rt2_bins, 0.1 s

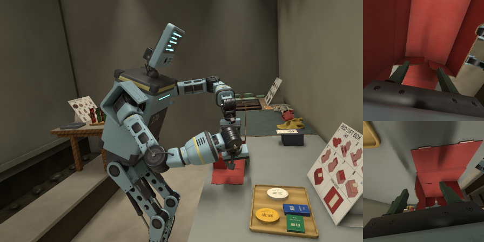R 566 -222 75, 3 63 -78, -99 -11 -12, 79. L 504 102 85, 2 0 -100, -100 -5 -2, 71. Base. Camera 683 -1320 546, -31 93 -22, 95 29 -11

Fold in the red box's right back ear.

0 129 130 124 136 129 129 73 128 128 128 128 128 128 88 128 128 128
